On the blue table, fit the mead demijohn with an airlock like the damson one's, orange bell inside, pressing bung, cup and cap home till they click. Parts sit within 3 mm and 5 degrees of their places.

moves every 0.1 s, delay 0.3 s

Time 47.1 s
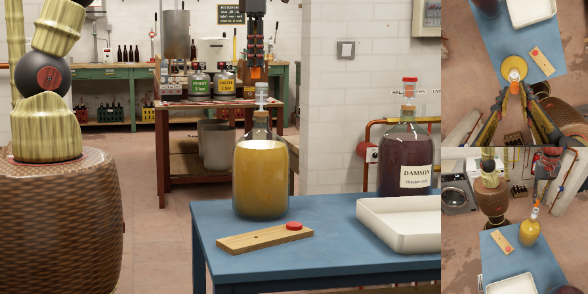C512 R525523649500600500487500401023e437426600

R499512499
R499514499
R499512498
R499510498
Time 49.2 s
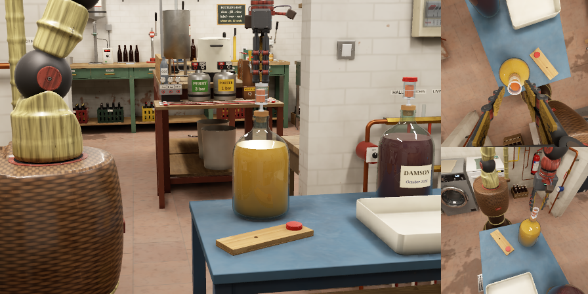C512 R528533649500600500488500401048e442429602

R497495483
R497498483
R498504486
R499509490
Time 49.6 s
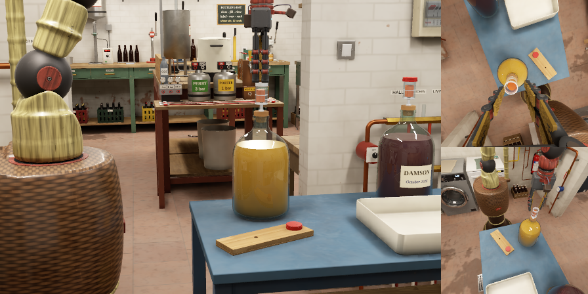C512 R528532646500600500487500401048e440428601

R499511495
R499510498
R498507499
R498505499
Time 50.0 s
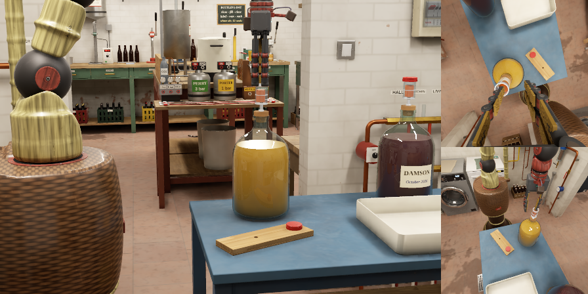C512 R527535641500600500487500401048e440427599

hold
hold
R500500499
R501500499
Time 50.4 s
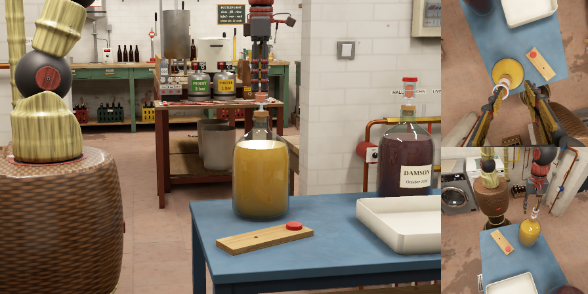C512 R527538641500600500488500401048e441428599

R502500499
hold
R500501499
R500499499
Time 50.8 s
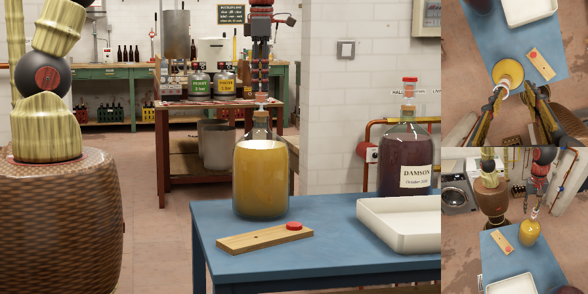C512 R527538641500600500488500401048e441428599

R499491498
R499482500
R499480506
R499485513
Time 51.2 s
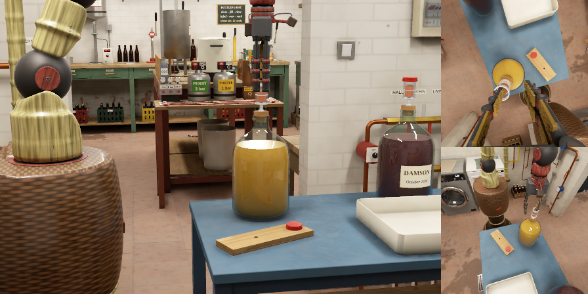C512 R528538641500600500488500401048e442428599

R500492516
R501497515
R500499508
R499499501
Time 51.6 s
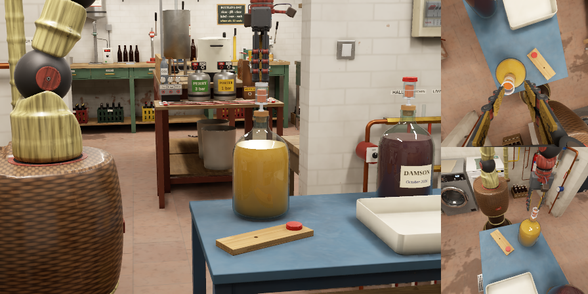C512 R528532645500600500488500401048e440428600

hold
R499498498
R499497499501500500540
R500488499
